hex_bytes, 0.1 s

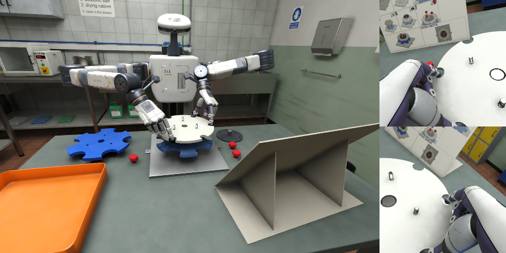R -94 311 584, 24 95 20, 64 0 -77, 69, tips 15 -11 123, 15 104 124, 6 44 74, -10 41 66, -21 39 59. L 68 312 720, -24 95 -20, -64 0 77, 69, tips 15 11 123, 15 -103 124, 6 -44 74, -10 -40 66, -21 -39 59. Base. Camera 420, 1 44 90, 100 -3 0

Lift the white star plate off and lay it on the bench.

8008008008008008004C080082080680A7DD8008008008008008008008008008008008008008008008004BB8007DF8077F981A806800800800800800800800800800800800800
